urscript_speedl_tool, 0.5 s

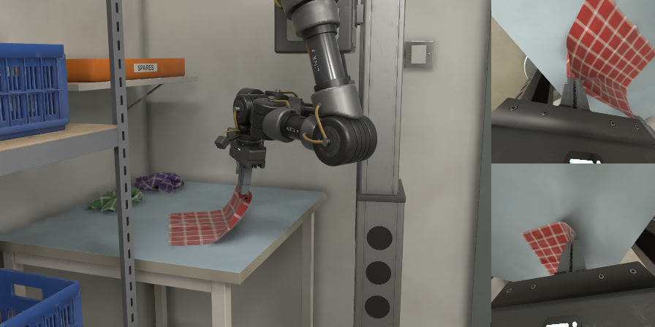R -19 325 1660, -16 99 -4, 99 16 4, 2. L -9 324 1408, -11 98 14, -43 -17 89, 2. Base. Camera 1236, 0 18 98, 100 1 0

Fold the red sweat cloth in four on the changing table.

speedl(in_tool([0.003, -0.040, 0.016, -0.08, 0.02, -0.04]), a=5) # right
rq_move(248) # right
speedl(in_tool([0.025, 0.013, 0.011, 0.06, -0.01, 0.07]), a=5) # left
rq_move(248) # left
set_base([0.000, 0.000, 0.000])
